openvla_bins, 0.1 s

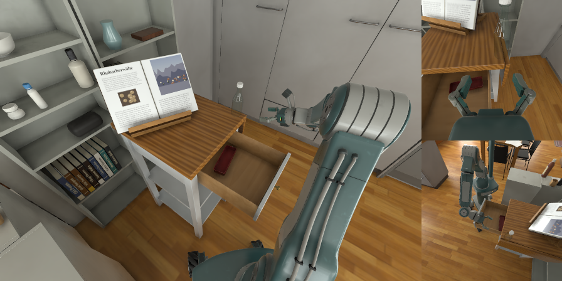R 224 -112 768, -74 -16 65, 60 -58 54, 70. Camera 1482, 0 -68 -73

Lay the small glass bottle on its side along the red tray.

122 116 134 128 127 127 254
